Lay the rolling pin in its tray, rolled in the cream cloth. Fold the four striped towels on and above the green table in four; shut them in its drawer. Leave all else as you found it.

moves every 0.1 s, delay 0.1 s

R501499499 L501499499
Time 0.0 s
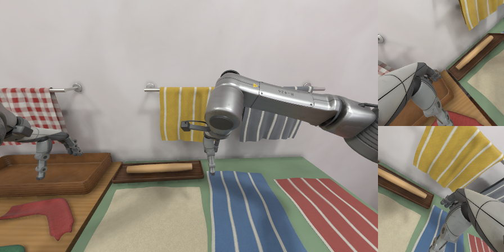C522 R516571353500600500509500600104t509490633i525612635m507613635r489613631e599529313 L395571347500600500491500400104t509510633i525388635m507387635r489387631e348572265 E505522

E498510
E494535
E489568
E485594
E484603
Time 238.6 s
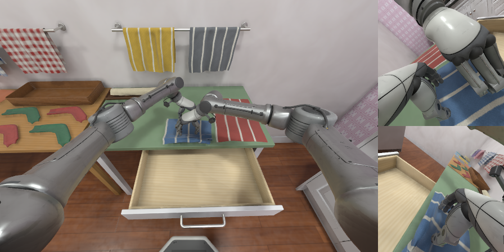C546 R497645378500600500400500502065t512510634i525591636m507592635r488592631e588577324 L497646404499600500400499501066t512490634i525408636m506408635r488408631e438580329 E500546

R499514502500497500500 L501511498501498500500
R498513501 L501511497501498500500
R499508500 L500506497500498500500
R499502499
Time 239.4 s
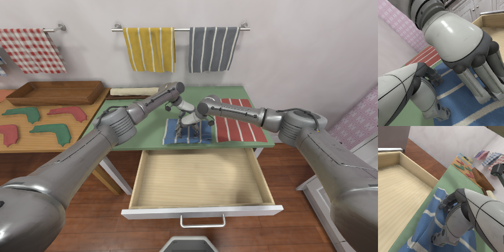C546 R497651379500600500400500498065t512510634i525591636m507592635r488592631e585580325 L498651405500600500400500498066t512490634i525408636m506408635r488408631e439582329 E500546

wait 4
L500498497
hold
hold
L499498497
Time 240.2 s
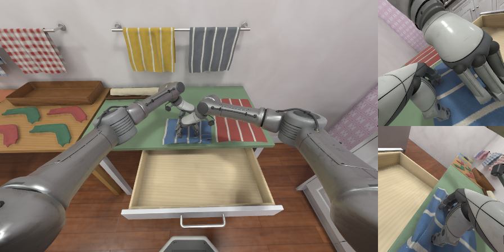C546 R497651379500600500400500498065t512510634i525591636m507592635r488592631e585580324 L498651405500600500400500498066t512490634i525408636m506408635r488408631e439582329 E500546

hold
hold
L499499497r500499500
R500501498 L500501497
L500502497
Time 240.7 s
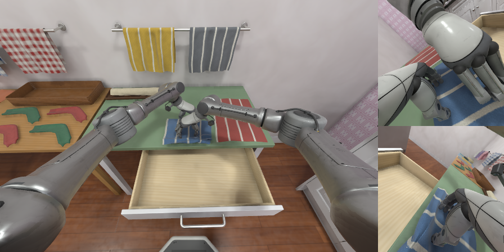C546 R497651379500600500400500498065t512510634i525591636m507592635r488592631e585580324 L498651404500600500400500498066t512490634i525408636m506408635r488407631e439582329 E500546

R499501499 L500502497
R499500499 L499502497m500499500
R500501499
R500501499
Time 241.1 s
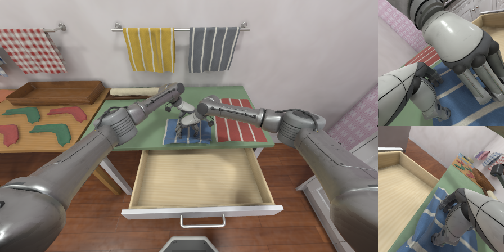C546 R496652379500600500400500498065t512510634i525591636m507592635r488592631e585581325 L498652405500600500400500498066t512490634i525408636m506408635r488407631e440582329 E500546

R500501499 Li500499500
R500502499
Lm500499500
Li500499499
hold
Rt500499500
Rt500501500i500499500m500499501r500498500 Lt500498500i500502501m500501501r500502500
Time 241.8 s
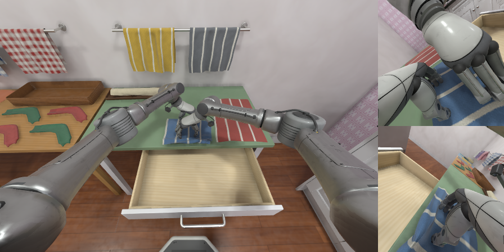C546 R496652379499600500400499498065t512510634i525592635m507592635r488592631e585581325 L498652405500600500400500498066t512490634i525407635m506408635r488407631e440583329 E500546

R501501499t500504500i500498500m500499500r500496500 L499501498t500496500i500504501r500505500
R502502499t501513499i499493500m500497500r500495500 L498502498t501489499i500507500m500503500r500507500
Rt502525497i499486499m500493499r500496500 Lt501483498i499511499m500505499
R502502499t503536492i499479497m500488498r500496500 L497502497t501480497i499514499m500507499r500504500
Rt502530492i499480496m500487498r500494500 L497502497t501483498i499513499m500508500r500505500
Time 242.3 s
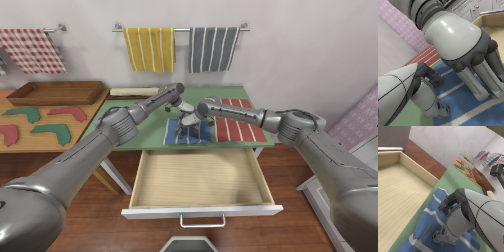C546 R497652379499600500400499498042t515527633i524583635m507587634r488587631e585581325 L498652405500600500400500498048t514477633i525414635m506412634r489414631e440582329 E500546

R502502499t500513496i500487498m500489499r500491500 L496502497t500488498i500512499m500508500r500507500
R502501499t498497502i500496500m500493501r500490500 Lt499495499m500507500r500508500
R502501499t497493504i500499501r500491500 L496502497t499500500m500505500r500508500
R502502499t497490504i500503501m500500501r500496500 Lt498504501i500503500r500507500
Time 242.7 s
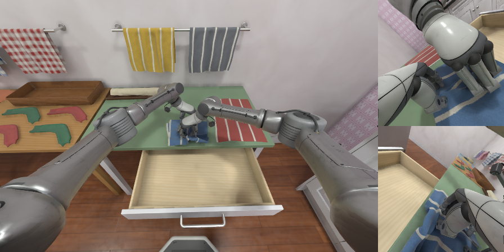C546 R498652379499600500400499498011t518543629i524568633m507574633r488576631e585581324 L497652405500600500400500498024t516464631i524426634m506422634r489422631e439583329 E500546

R502502499t497488504i501506502m500502502r500500501 L496502498t498505502i500501501m500502501
R502502499t497485503i501508502m500504502r500504500 Lt498504502r500503500
R502503499t498489502i501505502m500500501r500501500 L497503498t499501501i500502501r500502500
R502503499t498491501i501504501m500500501 L496504498t500493498i500506499m500504499r500502500
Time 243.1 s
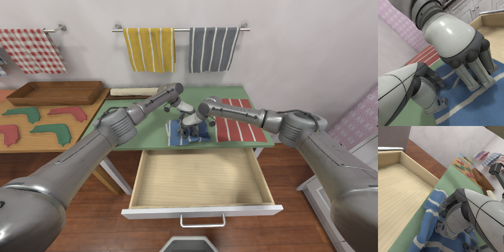C546 R498652379499600500400499498026t515531633i525573635m507575635r488576631e586581325 L496652405500600500400500498028t515469633i524426635m506424635r489428631e439583329 E500546

R502503499t499497501i500501501r500498500 Lt500490497i500507498m500505499r500503500
R502504499m500501500r500496500 L496503497t501487496i499510498m500506499
R503503498t501509498i499496499m500498499r500495500 L496502497t500490497
Rt502521494i499489497m500494498 L496502498t500492498i499506499m500503500r500502500
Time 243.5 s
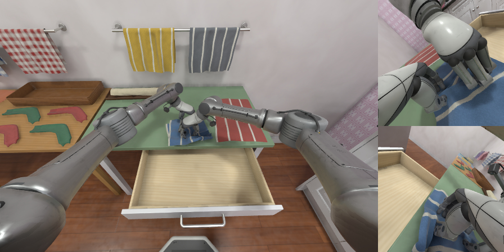C546 R499652379499600500400499498030t515528634i525574635m507576635r489573631e586581324 L496652405500600500400500498010t518458630i524434633m506430634r489431631e438583329 E500546

R502503499t503532488i498482494m500490497 L496503498t499495499i500505499m500503500r500503500
R502502499t502528489i499484495m500491498r500498500 Lt499497500r500503500
Rt500516494m500493499r500497500 Lt498499501i500503500r500503500
Rt500511496i499492498m500496500r500496500 Lt498502502i500501501m500500501
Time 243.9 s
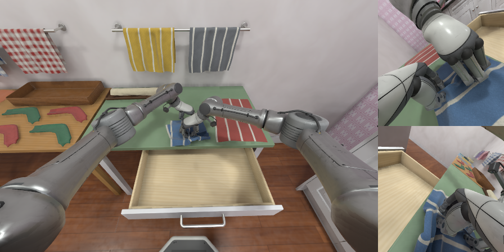C546 R499652379500600500400500498001t519548629i524564633m507567633r489570631e586581324 L495652405500600500400500498002t518453630i524437633m506433633r489434632e438583329 E500546

Rt499506498i499493499r500496500 Lt498505502i500500501r500503500
Rt499501500i500495499m500498500r500496500 Lt498505502
Rt499500501i500496500r500496500 Lt498504502m500500501r500503500
Rt498497502i500498500m500499501 Lt499504501i500499501
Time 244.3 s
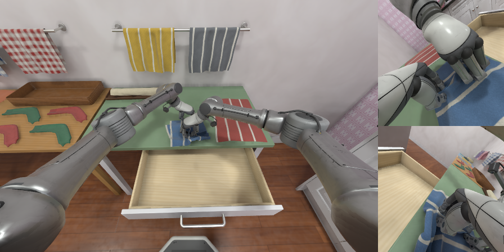C546 R499652379500600500400500498002t518547630i524563634m507566634r489566632e586581324 L495652405500600500400500498007t517459632i524437634m506434634r489437632e438583329 E500546

Rt498496502i500500501m500500501r500497499 Lt499504501
Rt498496502r500497499 Li501499501r500501500
Rt499496502 Lt499503501
Rt499496501i501501501r500498500 Li501498501
Rr500498500 Lt499503501
Rr500498500 Lt499501501i500499501
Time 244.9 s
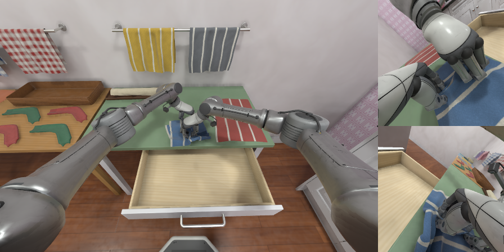C546 R499652379499600500400499498006t517541633i524562634m507565634r489562632e586581324 L495652405500600500400500498010t517462633i525437634m506434634r489439632e438583329 E500546

R501500499t499497501i500502501m500500501r500499500 L498501497t500497499i500501500m500501500
R501498499t499496502r500503500 L498499497t500493498i500503499m500502500r500501500
R500497499t499498501m500501501r500502500 Lt501490497i499505498m500503499
Rt500504499i500498499m500499499r500497500 L499499497t500493498
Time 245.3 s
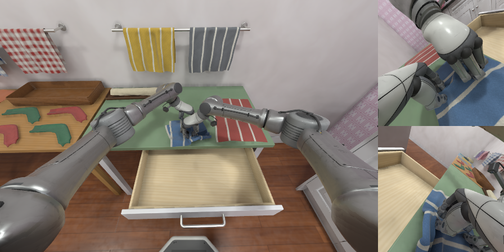C546 R499652379500600500400500498010t517538634i524564635m507566635r488564632e587581324 L495652404500600500400500498002t518456632i524439634m506436634r489439632e437583328 E500546

Rt501507498i500495499m500498499 Lt500496499i500503500r500501500
Rt500504499i500497500 Lt499497499i500502500m500501500
Rt500501500i500499500 Lt499498499
Rt500504499i500498499m500499500 Lt500492497i499505498m500503499r500501500
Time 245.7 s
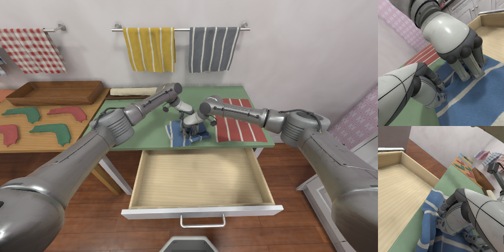C546 R499651379500600500400500498002t517543633i525560634m507563634r488560632e587581324 L495652404500600500400500498001t518456632i524440634m506437634r489441632e437583328 E500546

Rt501512496i499494497m500497499r500498499 Lt501487495i499507497m500504499
Rt501516494i499492497m499496499 Lt501487495
Rt501515494 Lt501487495i499507497
Rt501514494i498491497m500496499 Lt501487495
Rt501514494i498491497 Lt501487495i499508497m500504498r500501500
Rt501514495 Lt501487495
Rt501515495r500498500 Lt501487495
Rt501515494 Lt501487495
Rt501515494i499490497m499496499r500497500 Lt501487495
Rt501516493m499495498 Lt501487495
R500498498t501516494 L500498498t501487495
R500497498t501516494i498489496 L500496498t501487495
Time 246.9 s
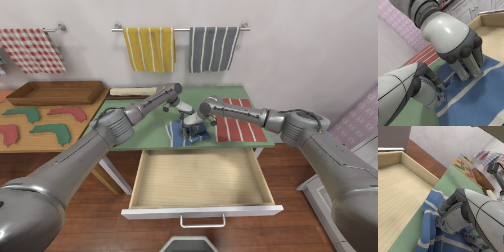C546 R499651379500600500400500498000t518544633i525560635m506562635r488559632e587581324 L495652404500600500400500498001t518456632i524440634m507437634r489441632e437583328 E500546

R500494499t501516494 L500493498t501487495
R499491499500501500500t501517494r500497499 L500489498t501487495
R498488498t501517493 L501487498t501487495
R498486498t501517493 L501485498500501500500t501487495
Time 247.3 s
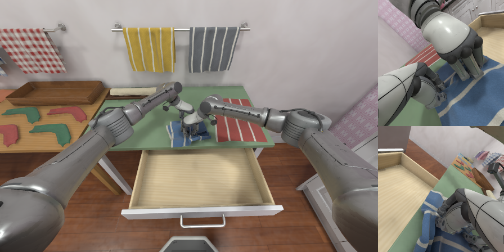C546 R499649378500600500400500499000t518544633i525560635m506562634r488558632e588579324 L495649404500600500400500498001t518455632i524440634m507437634r489442632e435582328 E500546

R498485498t501517493m500495498 L501484498t501487495
R498485499500501500500t501517493 L501483499t501487495
R498485498t501517493 L500484499t501487495
R499486499t501517493 L501486499t501487495
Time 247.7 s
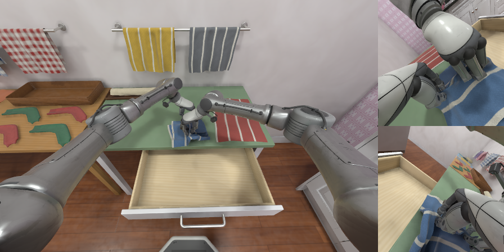C546 R499643378500600500400500500000t518544633i525560635m506562635r488557632e589577324 L496643405499600500400499499001t518455632i524440634m507437634r489442632e434580329 E500546

R500489499t501517493 L501488498501501499500t501487495
R499492498t501517493 L501491498t501487495
R499494498t501517493 L500494498t501487495
Rt501517493 Lt501487495
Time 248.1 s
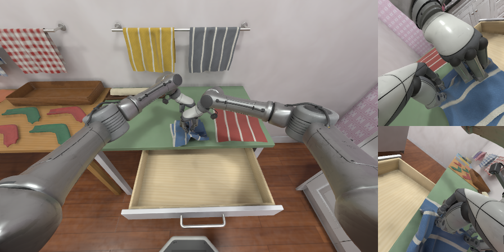C546 R498639378500600500400500500000t518544633i525560635m506562635r488557632e589575325 L496639405500600501400500500001t518455632i524440634m507437634r489442632e433579330 E500546

Rt501517493 Lt501487495
Rt501517493 Lt501487495
Rt501517493 Lt501487495
Rt501517493 Lt501487495
Rt501517493 L499498498t501487495
R500493498t501517493 L499492498t501487495
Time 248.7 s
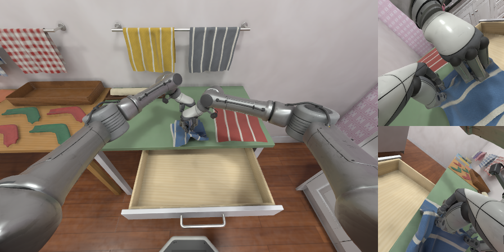C546 R498639378500600500400500500000t518544633i525560635m506562635r488557632e589575325 L496639405500600501400500500001t518455632i524440634m507437634r489442632e433579330 E500546

R499486498t501517493 L499485498t501487495
R498476498501501499500t501517493e500485504 L499476497t501487495
R497469497t501517493 L499469496499500500500t501487495
R496462495t501517493 L499463495t501487495
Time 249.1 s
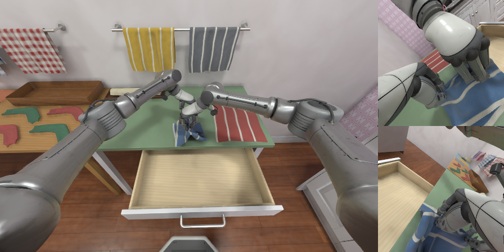C546 R498631378501600501400501500000t518544633i525560635m506562635r488557632e591570326 L496631404500600500400500500001t518455632i524440634m507437634r489442632e430576330 E500546

R495461493t501517493 L498461494t501487495e492481504
R494465492t501517493 L497465493t501487495
R493471491t501517493 L496470492t501487495
R491479488t501517493 L494478488t501487495
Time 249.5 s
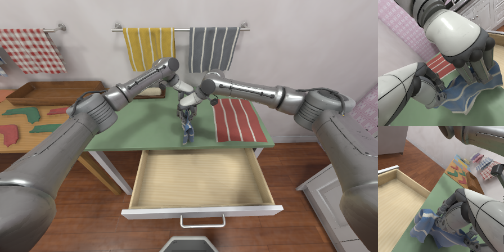C546 R496617375501600501400501501000t518544633i525560635m506562634r488557632e592563327 L495617402500600500400500500001t518455632i525440634m507437634r489442632e424570331 E500546

R488483484t501517493 L491483484t501487495
R484486478t501517493 L486486478t501487495
R480488472t501517493e495492503 L482487473t501487495
R477490467t501517493e494494503 L477489468t501487495
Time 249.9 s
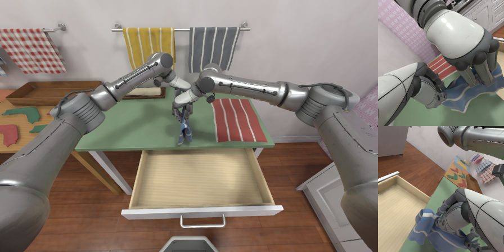C546 R489612367501600501400501501000t518544633i525560635m506562634r488557632e591559327 L490611394500600500400500500001t518455632i525440634m507437634r489442632e412570328 E500546

R476490464t501517493 L474490465499500500500t501487495
R475493463t501517493 L474493463t501487495
R475495464t501517493 L474495463t501487495
R476497465t501517493 L475497465t501487495e465501481
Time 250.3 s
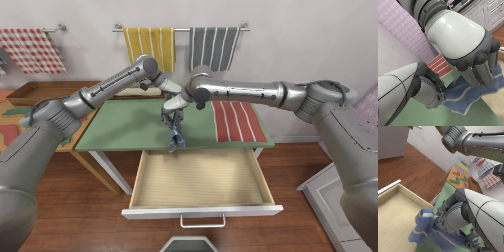C546 R480609353501600501400501501000t518544633i525560635m506561634r488557632e588558329 L480608380500600500400500500001t518455632i525440634m507437634r489442632e396572321 E500546

R477498467t501517493 L476499466t501487495
R477501466t501517493 L477501466t501487495
R477503465t501517493 L477503465t501487495
R477505464t501517493 L476504464t501487495
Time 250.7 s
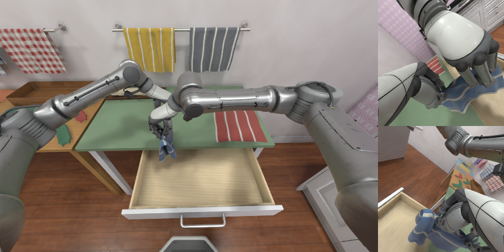C546 R470609340501600501400501501000t518544633i525560635m506561634r488557632e582561331 L470608367500600500400500500001t518455632i525440634m507437634r489442632e382572312 E500546

R476506465t501517493 L476506464t501487495
R477507466t501517493 L477508466t501487495
R478509468t501517493 L478509468t501487495
R479510473500500501500t501517493 L479510472t501487495
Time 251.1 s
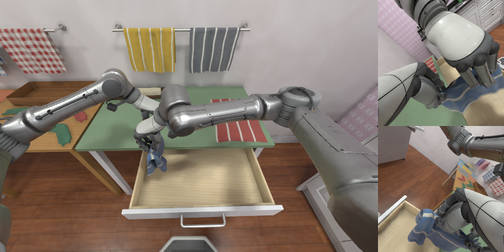C546 R460612327501600501400501501000t518544633i525560635m506562634r488557632e573566332 L461611353500600500400500500001t518455632i525440634m507437634r489442632e370573301 E500546

R481511477t501517493 L480511477t501487495
R483513483t501517493 L482513483t501487495
R485517488t501517493 L485517488t501487495
R486524492t501517493 L486524491t501487495
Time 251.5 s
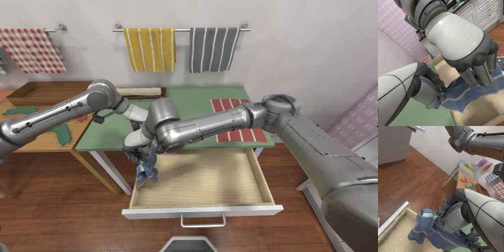C546 R452618320501600500400501500000t518544633i525560635m506562635r488557632e565572332 L453617346500600500400500500001t518455632i525440634m507437634r489442632e363574292 E500546

R488530493t501517493 L487530492t501487495
R490533494t501517493 L489532494t501487495
R492531495t501517493 L491531495t501487495
R494525498t501517493 L494525497t501487495
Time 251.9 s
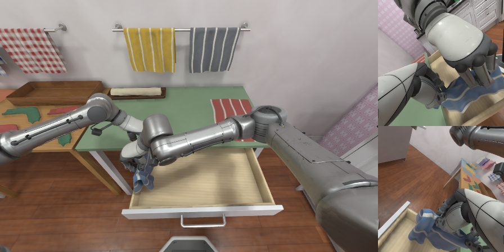C546 R448631317501600500400501501000t518544633i525560635m506562635r488557632e560582329 L448630344500600499400500500001t518455632i525440634m507437634r489442632e361579286 E500546

R496518498t501517493 L497518498t501487495
R499510499t501517493 L499509499t501487495
Rt501517493 L500503499t501487495
Rt501517493 Lt501487495
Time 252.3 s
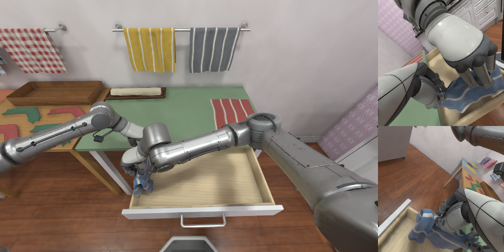C546 R446636317500600500400500501000t518544633i525560635m506562635r488557632e559585328 L447635344500600499400500500001t518455632i525440634m507437634r489442632e361581285 E500546

Rt501517493 Lt501487495
Rt501517493 Lt501487495
Rt501517493 Lt501487495
Rt501517493 L502499500t501487495
R502499499t501517493 L502499501t501487495
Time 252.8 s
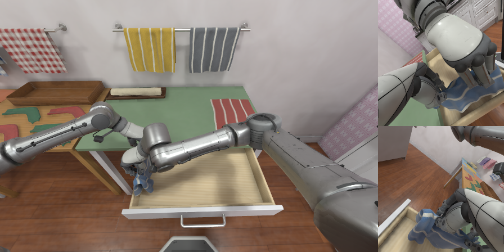C546 R446636317500600500400500501000t518544633i525560635m506562635r488557632e559585328 L447635344500600499400500500001t518455632i525440634m507437634r489442632e361581285 E500546

Rt501517493 Lt501487495
Rt501517493 Lt501487495
Rt501517493 Lt501487495
Rt501517493 Lt501487495
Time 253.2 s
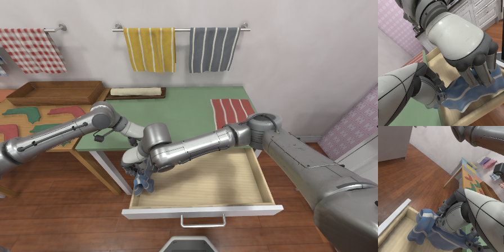C546 R447636317500600500400500501000t518544633i525560635m506562635r488557632e559585328 L447635344500600499400500500001t518455632i525440634m507437634r489442632e361581285 E500546

Rt501517493 Lt501487495
Rt501517493 Lt501487495
Rt501517493 Lt501487495
Rt501517493 L502500499t501487495
R501503499t501517493 L502504499t501487495
R502507499t501517493 L501509499501500501500t501487495
R503513499500500501500t501517493 L502514499t501487495
